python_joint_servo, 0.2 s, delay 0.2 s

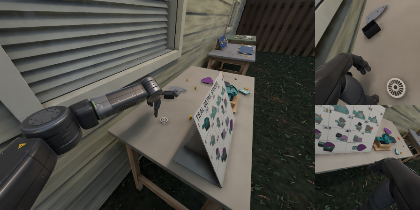R joints 136 105 -82 121 -81 94 -172, 326 -453 206, 0 0 -100, 99 17 0, 96, tips 15 -12 123, 21 106 124, 4 106 125, -13 107 122, -28 104 102. L joints 100 9 -88 62 57 -68 55, 697 -1 53, 3 1 -100, -100 7 -3, 55, tips 15 -12 124, 24 -82 125, 7 -82 125, -10 -40 66, -21 -39 60. Torso joints 170. Base. Camera 179 -3 466, 81 -1 -59, -1 -100 0
right.servo_j([2.369, 1.840, -1.436, 2.105, -1.410, 1.639, -3.001])
right.gripper.move(0.096)
right.move_thumb(0.015, -0.012, 0.123)
right.move_index(0.021, 0.106, 0.124)
right.move_middle(0.004, 0.106, 0.125)
right.move_ring(-0.013, 0.107, 0.122)
right.move_little(-0.028, 0.104, 0.102)
left.servo_j([1.744, 0.149, -1.528, 1.078, 1.000, -1.181, 0.960])
left.gripper.move(0.055)
left.move_thumb(0.015, -0.012, 0.124)
left.move_index(0.024, -0.082, 0.125)
left.move_middle(0.007, -0.082, 0.125)
left.move_ring(-0.010, -0.040, 0.066)
left.move_little(-0.021, -0.039, 0.060)
torso.move(0.170)
base.move(0.000, 0.000, 0.000)

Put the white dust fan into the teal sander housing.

right.servo_j([2.369, 1.839, -1.436, 2.105, -1.410, 1.639, -3.000])
left.servo_j([1.744, 0.100, -1.528, 1.137, 0.965, -1.240, 1.056])
left.move_thumb(0.015, -0.011, 0.124)
left.move_index(0.024, -0.082, 0.126)
left.move_little(-0.021, -0.040, 0.059)
